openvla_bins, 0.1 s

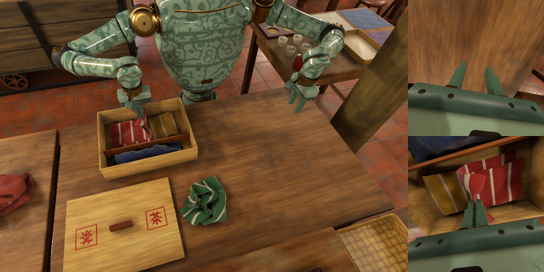R -250 -86 937, -2 61 79, -96 21 -19, 4. L 357 -121 943, -3 61 79, -28 -77 58, 40. Base. Camera 813, 3 -60 -80

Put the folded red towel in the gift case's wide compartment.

123 130 129 128 128 128 1 128 128 128 128 128 128 92 128 128 128
